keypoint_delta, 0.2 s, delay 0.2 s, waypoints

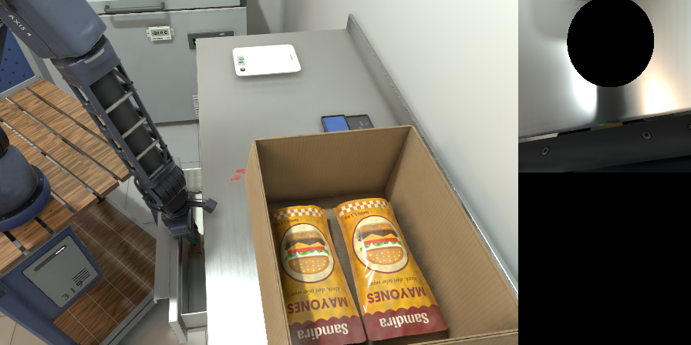R -170 848 514, 17 99 3, 13 0 -99, 29. Camera 1635, 0 76 65, 100 0 0

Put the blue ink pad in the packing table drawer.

R499501500499499518503499483
